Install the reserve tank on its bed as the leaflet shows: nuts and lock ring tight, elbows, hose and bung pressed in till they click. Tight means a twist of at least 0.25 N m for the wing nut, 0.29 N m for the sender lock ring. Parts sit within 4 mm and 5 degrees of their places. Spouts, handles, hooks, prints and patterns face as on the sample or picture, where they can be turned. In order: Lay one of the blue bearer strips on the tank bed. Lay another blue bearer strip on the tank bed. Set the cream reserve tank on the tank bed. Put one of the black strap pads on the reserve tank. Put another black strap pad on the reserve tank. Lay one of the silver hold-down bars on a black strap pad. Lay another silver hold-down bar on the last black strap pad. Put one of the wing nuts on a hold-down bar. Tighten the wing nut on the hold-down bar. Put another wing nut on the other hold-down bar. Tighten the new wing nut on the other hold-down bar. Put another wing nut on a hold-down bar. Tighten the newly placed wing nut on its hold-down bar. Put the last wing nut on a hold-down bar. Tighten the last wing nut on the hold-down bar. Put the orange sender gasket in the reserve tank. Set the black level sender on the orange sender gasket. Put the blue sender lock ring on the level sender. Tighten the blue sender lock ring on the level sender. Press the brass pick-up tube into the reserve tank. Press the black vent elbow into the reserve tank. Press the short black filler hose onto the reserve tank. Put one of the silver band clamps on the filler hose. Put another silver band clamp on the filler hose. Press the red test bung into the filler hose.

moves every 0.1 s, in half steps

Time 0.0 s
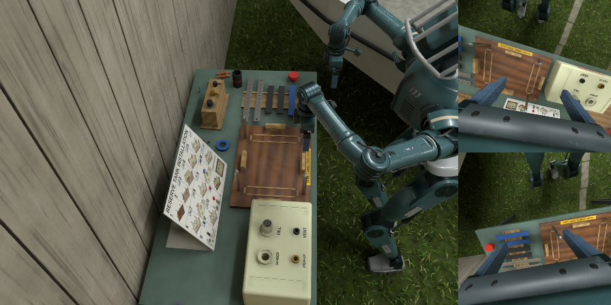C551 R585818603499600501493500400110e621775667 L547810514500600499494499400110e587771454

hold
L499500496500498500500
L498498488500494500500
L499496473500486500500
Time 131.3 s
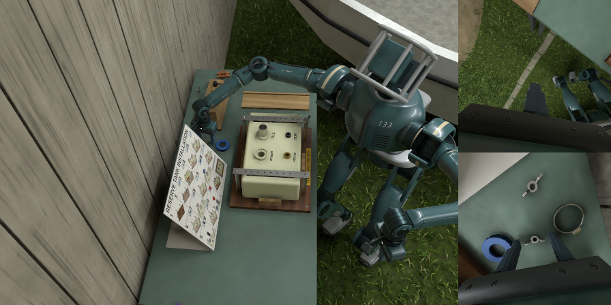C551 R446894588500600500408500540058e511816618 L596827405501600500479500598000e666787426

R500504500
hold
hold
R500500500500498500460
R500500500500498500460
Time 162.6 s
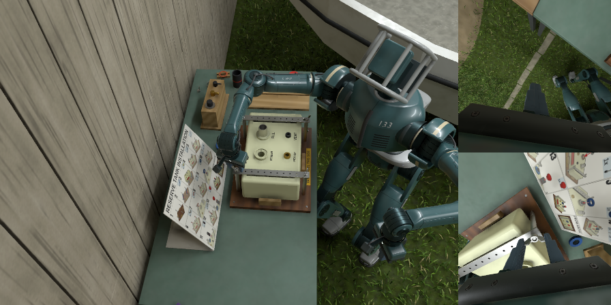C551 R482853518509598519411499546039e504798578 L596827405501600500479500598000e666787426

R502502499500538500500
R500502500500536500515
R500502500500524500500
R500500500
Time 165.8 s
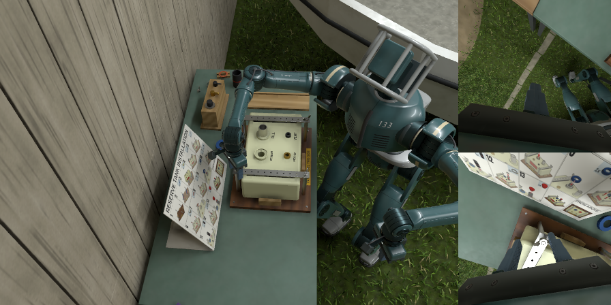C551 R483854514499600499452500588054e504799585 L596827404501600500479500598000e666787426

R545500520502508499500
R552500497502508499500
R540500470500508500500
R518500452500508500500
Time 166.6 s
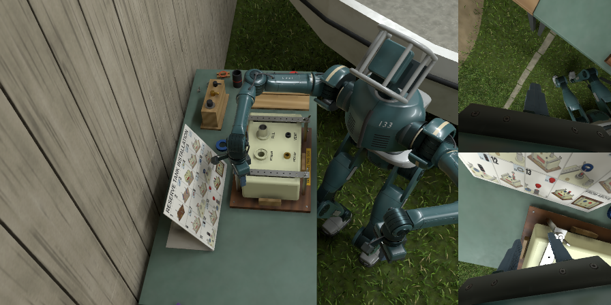C551 R484854505499600501463499593053e504797577 L596827404501600500479500598000e666787426

R456500525498508501500
R475502546500508500500
R503502552500508500500
R527502543500508500500
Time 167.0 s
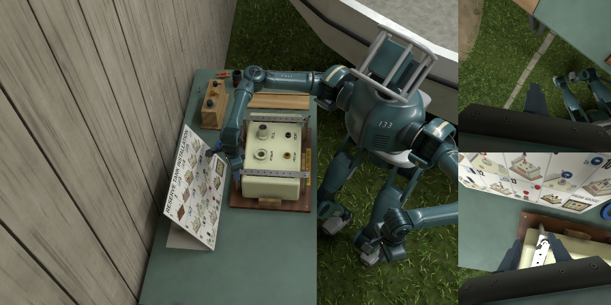C551 R481854513499600500469500595053e504798584 L596827404501600500479500598000e666787426

R544500523500508500500
R550500501502510499500
R540500473502508499500
R524500453500508500500
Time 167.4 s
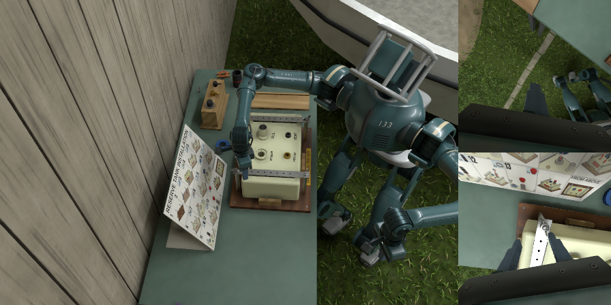C551 R489854512499600500475499597054e504798586 L596827405501600500479500598000e666787426

R495500450500508500500e501490448
R470500457500508500500
R451500475500508500500
R448502499500508500500
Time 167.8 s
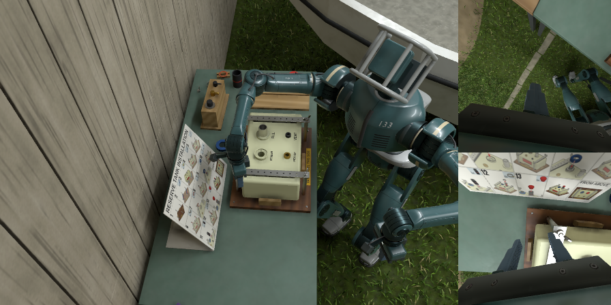C551 R483854505500600501481499598054e504797577 L596827404501600500479500598000e666787426

R453500525498508501500
R471500544498508501500
R499500550498508501500
R522502544501508502500
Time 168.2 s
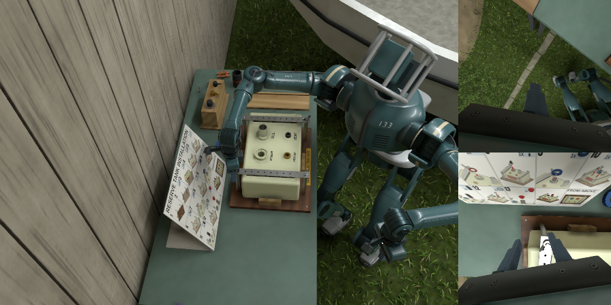C551 R480854513499600499487500599053e504798583 L596828404501600500479500598000e666787426

R541502526503508500500
R551500505502508499500
R546500484500508500500
R527500476500506500500
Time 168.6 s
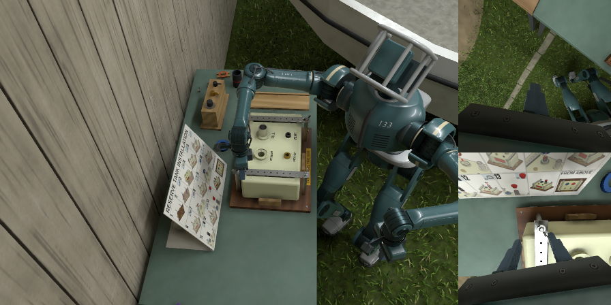C551 R488855513499600500493500600054e504797587 L596827405501600500479500598000e666787426

R490504503
R459508538499502498482
R462510539
R484510515500500500500
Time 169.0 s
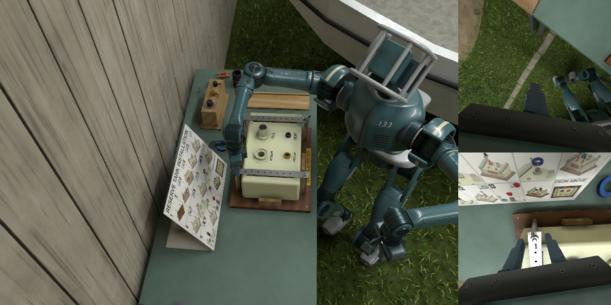C551 R483856518500600500494500600037e504799589 L596827405501600500479500598000e666787426

hold
hold
R500500500500500500464
hold
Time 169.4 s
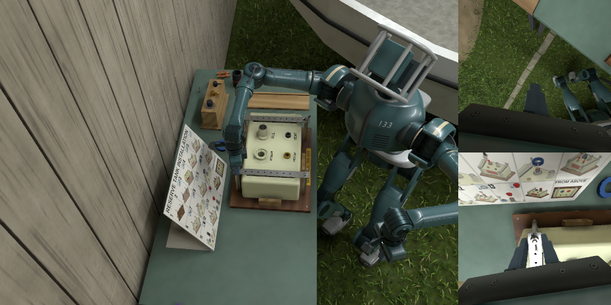C551 R483857518499600500494500600022e504799589 L596827405501600500479500598000e666787426

R500500500
hold
hold
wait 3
R500500500500526500500
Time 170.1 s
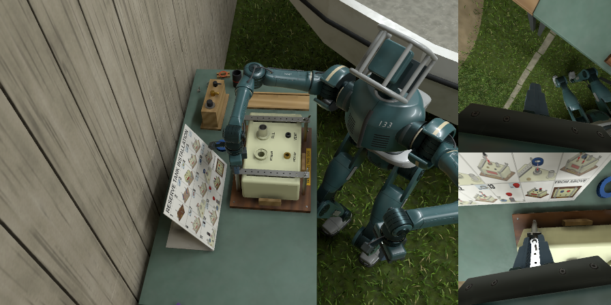C551 R483857518499600500494500600016e504799589 L596827405501600500479500598000e666787426

R500500500500550500500e502492499
R500500500500562500500
R500500500500562500500
R500500500500564500500
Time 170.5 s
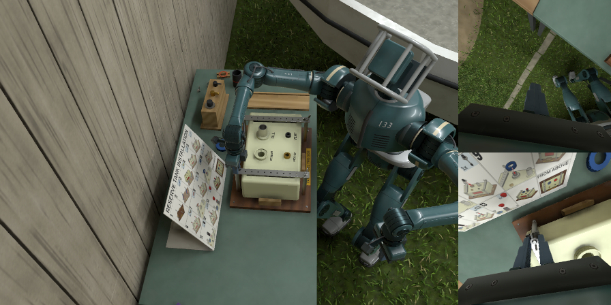C551 R483857518500600500534500594016e504798589 L596827404501600500479500598000e666787426

R500500500500560500500
R500500500500540500500
R500500500500522500500
R500500500500512500500
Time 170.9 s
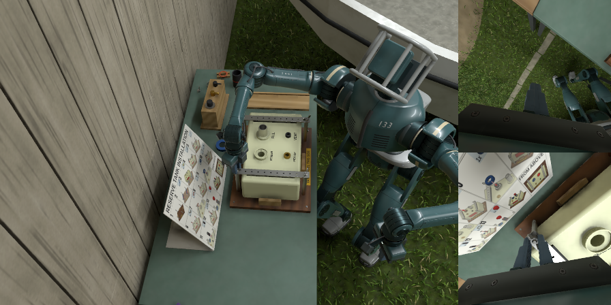C551 R483857517500600500561500579015e504798589 L596827404501600500479500598000e666787426

R500500500500510500500
R500500500500510500500
R500500500500512500500
R500500500500510500500
